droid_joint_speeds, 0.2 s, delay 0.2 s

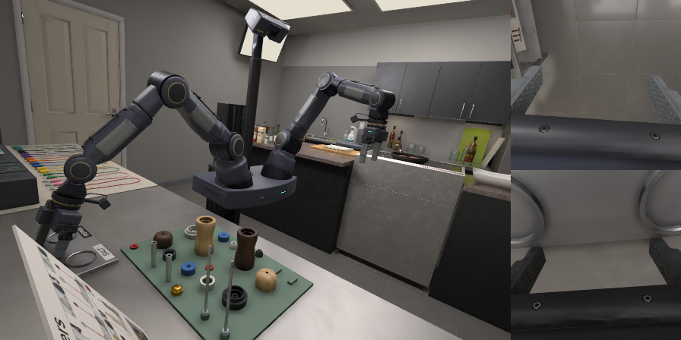R joints 75 37 -17 79 22 24 -19, 110 -787 882, 4 -38 -92, 99 12 0, 110. L joints -14 24 1 83 -20 78 20, 483 167 1139, 0 0 -100, 0 100 0, 110. Torso joints 573. Base. Camera 837 -842 1291, -67 70 -25, 70 70 11

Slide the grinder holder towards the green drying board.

[-0.16, -0.31, -0.15, 0.10, -0.13, 0.22, 0.11, 0.00, 0.00, 0.00, 0.00, 0.00, 0.00, 0.00, 0.00, 0.00, 0.000, 0.000, 0.000, 0.00]
